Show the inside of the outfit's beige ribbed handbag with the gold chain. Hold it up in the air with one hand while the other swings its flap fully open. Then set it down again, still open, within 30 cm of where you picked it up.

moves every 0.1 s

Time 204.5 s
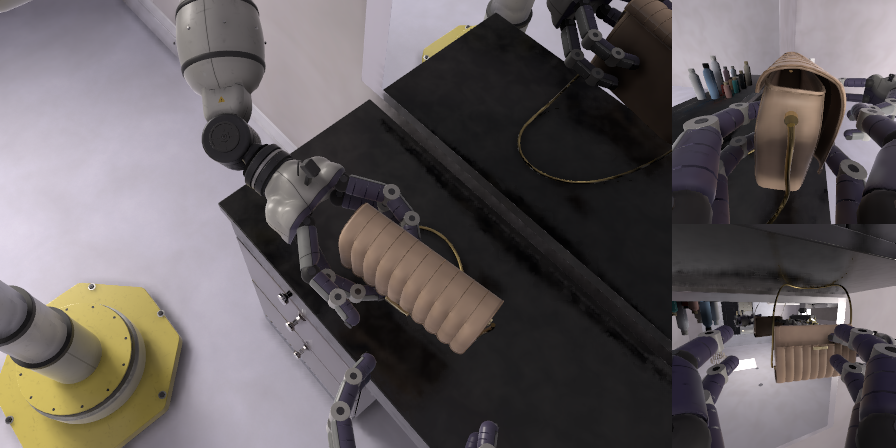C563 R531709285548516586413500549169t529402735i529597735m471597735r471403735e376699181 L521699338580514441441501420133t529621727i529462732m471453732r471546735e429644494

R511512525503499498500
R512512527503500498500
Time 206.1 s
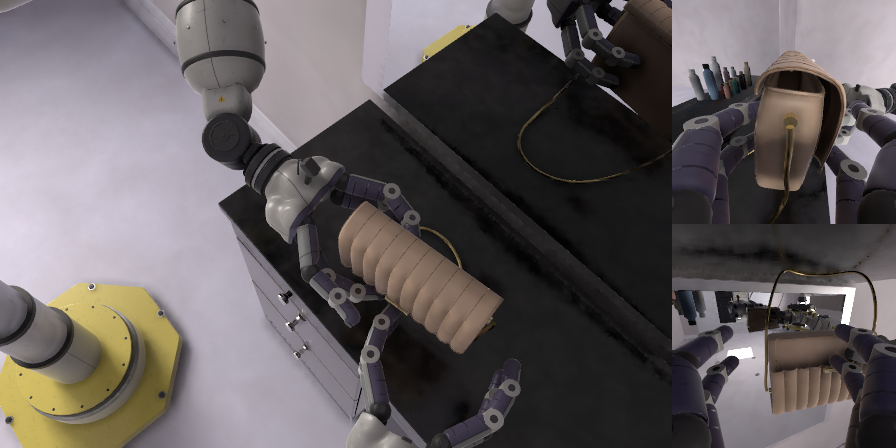C563 R542710306547506588412503547169t529402735i529597735m471597735r471403735e389707202 L521698338580514441440500420133t529621727i529462732m471453732r471546735e429644495

R497484496
R496482495
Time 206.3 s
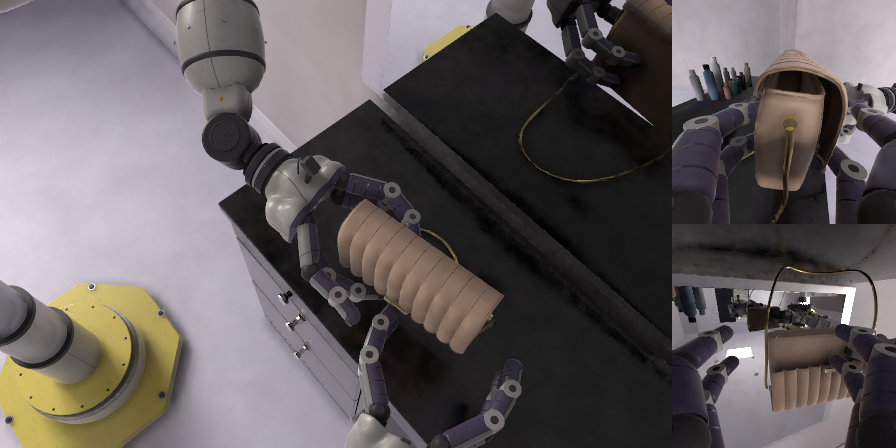C563 R542707305547506588412504547169t529402735i529597735m471598735r471403735e388706201 L522698338580513441441499419133t529621727i529462732m471453732r471546735e429645495

R495480495
R493481494m500501500
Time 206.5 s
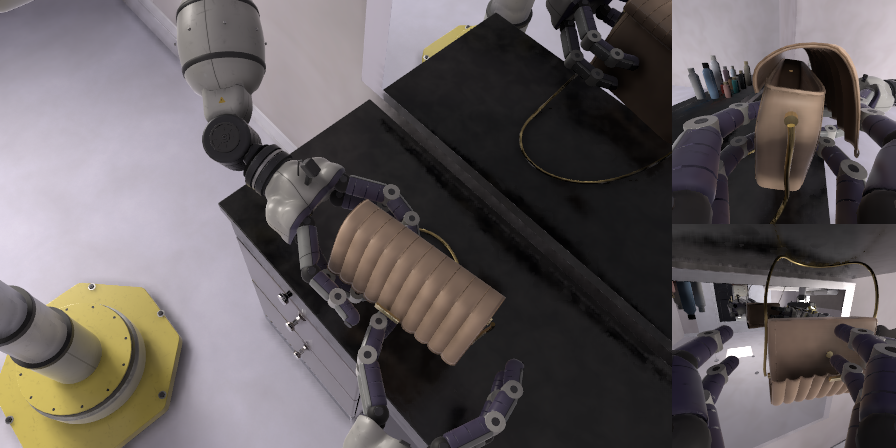C563 R541703304547506588412503547169t529402735i529597735m471598735r471403735e388704199 L521699338580514441441500420133t529621727i529463732m471453732r471546735e429645495

R491479489 L500498500500500499500
R490473487
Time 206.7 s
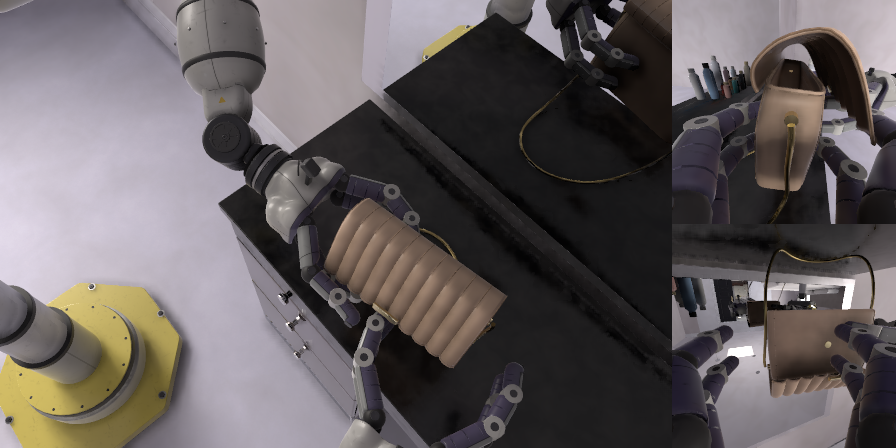C563 R539698302547506588412502547169t529402735i529597735m471599735r471403735e386702196 L521699338580514441440500420133t529621727i529463732m471453732r471546735e429645495

R491468489e497480484 L500498500
R495463493
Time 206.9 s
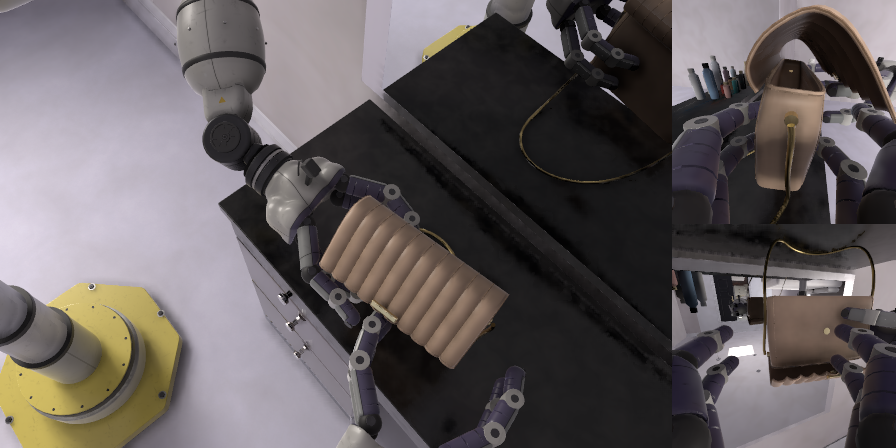C563 R537691300548505588412502548169t529402735i529597735m471599735r471403735e385699192 L522699338580514441440500420133t529621727i529463732m471453732r471546735e429645495

R498460497m500499500
R501461502
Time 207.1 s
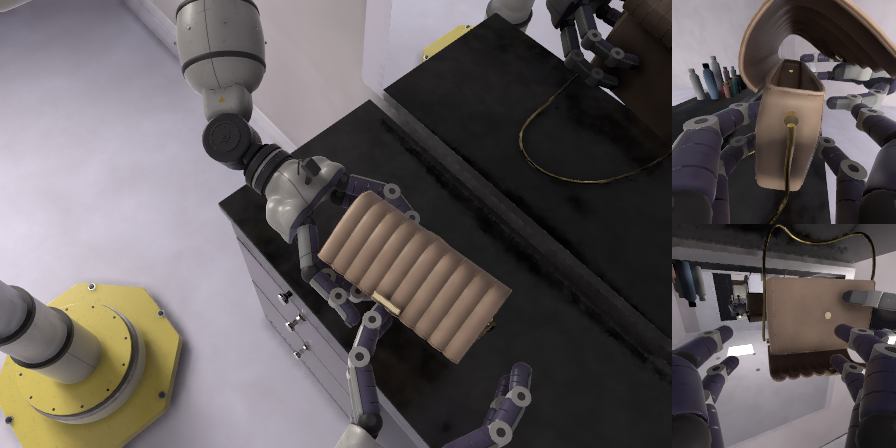C563 R537683299547505588412502547169t529402735i529597735m471598735r471403735e385694190 L521699338580514441440500420133t529621727i529463732m471453732r471546735e429644495

R505461506
R509463511
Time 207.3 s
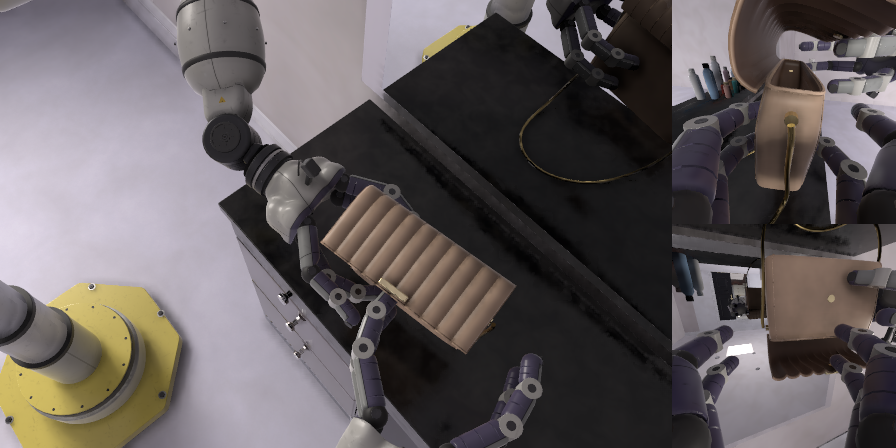C563 R538675301547506588412501547169t529402735i529597735m471598735r471403735e387689191 L521699338580514441440500420133t529621727i529463732m471453732r471546735e429644495

R511467514
R513473515
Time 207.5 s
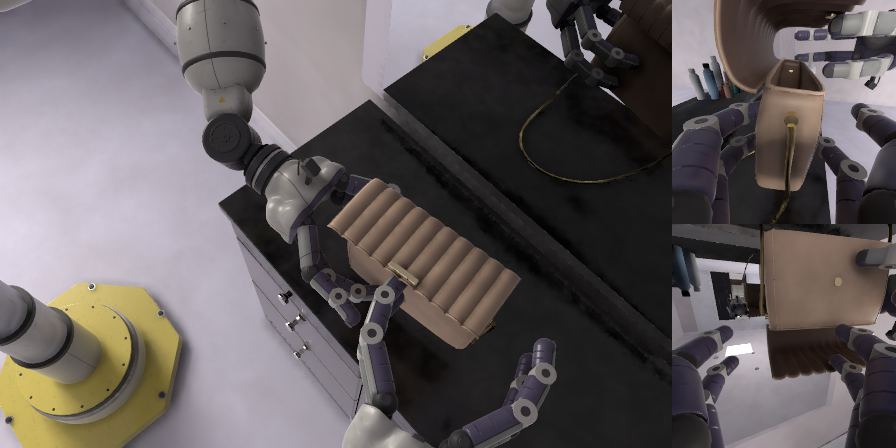C563 R540670303547506588411502547169t529402735i529597735m471598735r471403735e390685193 L522699338580514441441500420133t529621727i529463732m471453732r471546735e429644494

R513476516
R513482514
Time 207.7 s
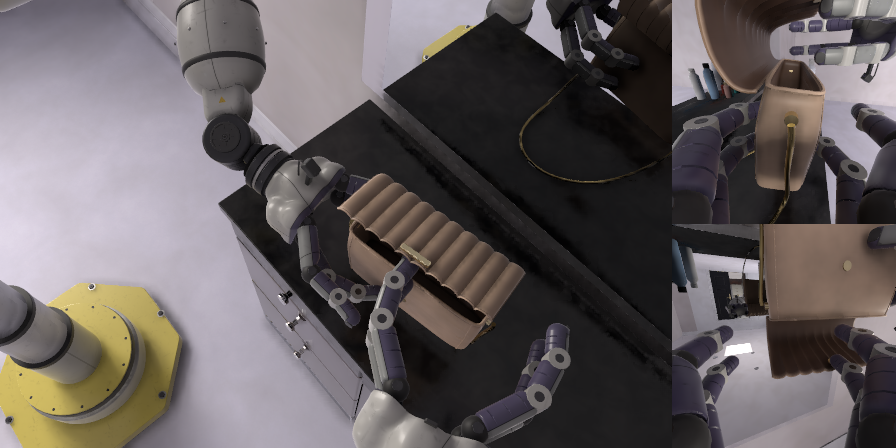C563 R543664307546506589411502546169t529402735i529597735m471598735r471403735e393682197 L522699338580514441441500420133t529621727i529463732m471453732r471546735e429644494

R511487513
R509492510
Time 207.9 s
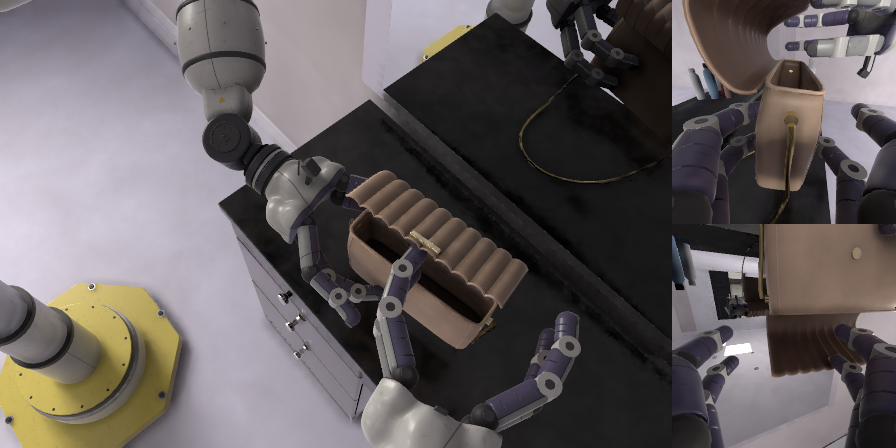C563 R545663309546506589411502546169t529402735i529597735m471598735r471403735e396679200 L522699338580514441441500420133t529621727i529463732m471453732r471546735e429644494

R507494508
R504496505
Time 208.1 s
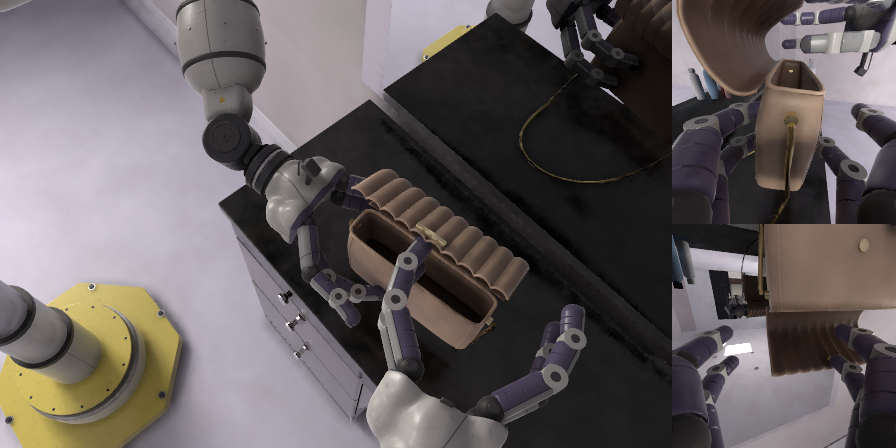C563 R547661311546506589411502546169t529402735i529597735m471598735r471403735e397678202 L522699338580514441441500420133t529621727i529463732m471453732r471546735e429644494

hold
R496502495
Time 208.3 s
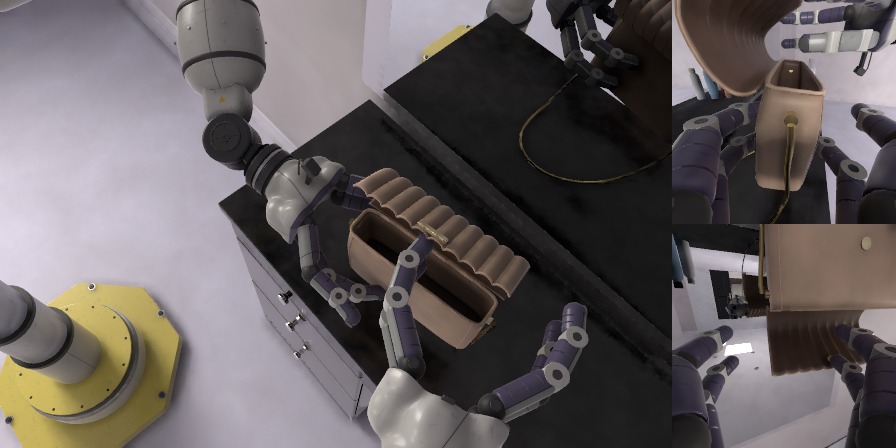C563 R547661311547506588412502547169t529402735i529597735m471598735r471403735e397678203 L522699338580514441441500420133t529621727i529462732m471453732r471546735e429644495

R490505488
R483509477
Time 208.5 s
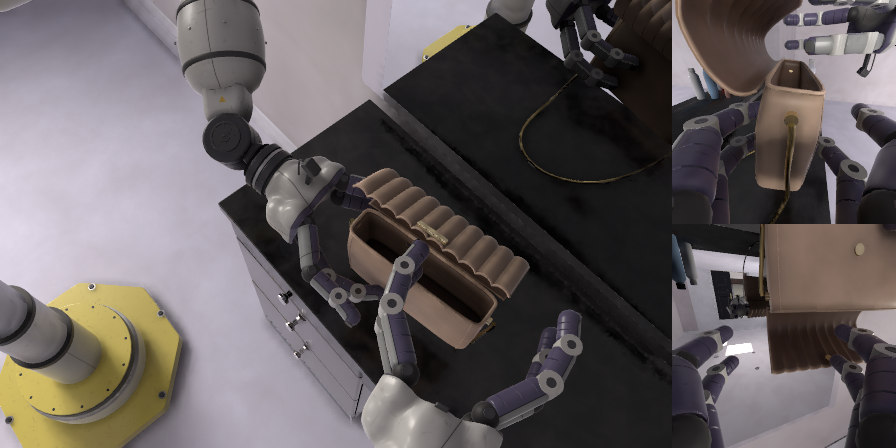C563 R546662309547506588412502547169t529402735i529597735m471598735r471403735e396679200 L522699338580514441440500420133t529621727i529463732m471453732r471546735e429644495

R478511468
R476512459
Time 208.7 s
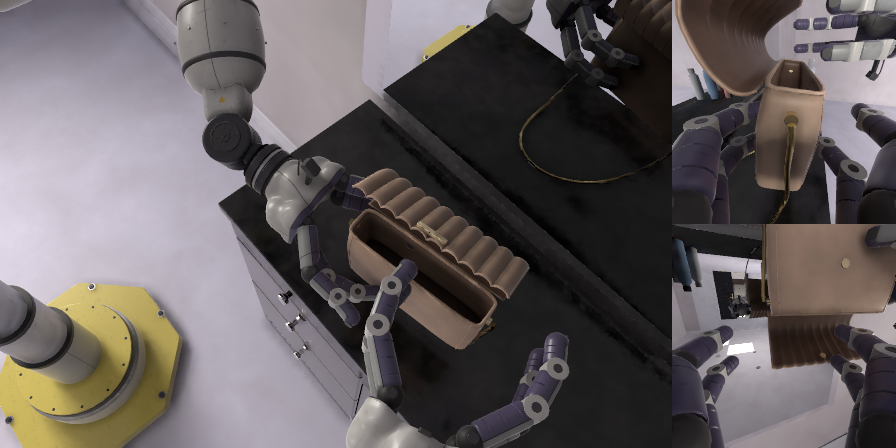C563 R542664303548506588412502548169t529402735i529597735m471598735r471403735e391681194 L521699338580514441440500420133t529621727i529463732m471453732r471546735e429644495

R475514453
R477514447
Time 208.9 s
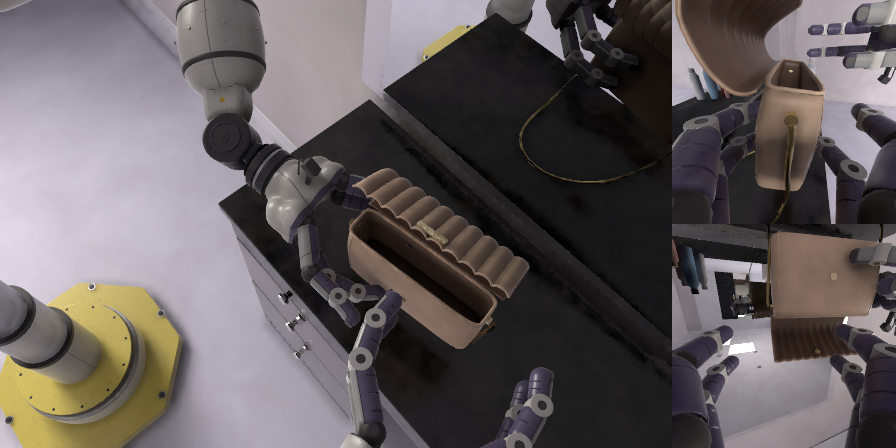C563 R535668291548506587413502548169t529402735i529597735m471598735r471403735e385684186 L521699338580514441440500420133t529621727i529463732m471453732r471546735e429644495

R481512447
R486510454
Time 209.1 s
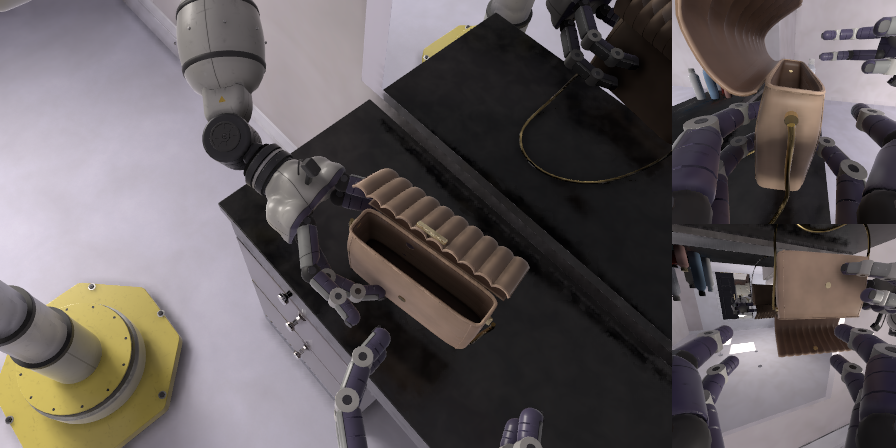C563 R532670280548506587412502548169t529402735i529597735m471598735r471403735e380686180 L521699338580514441440500420133t529621727i529463732m471453732r471546735e429644495

R491508465
R496504481
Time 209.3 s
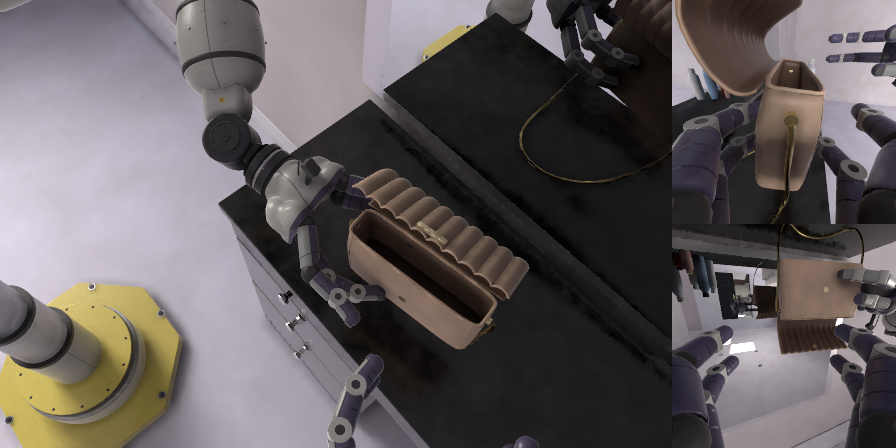C563 R530672274548506588412502548169t529402735i529597735m471598735r471403735e377687178 L521699338580514441440500420133t529621727i529463732m471453732r471546735e429644495

R499501492
hold
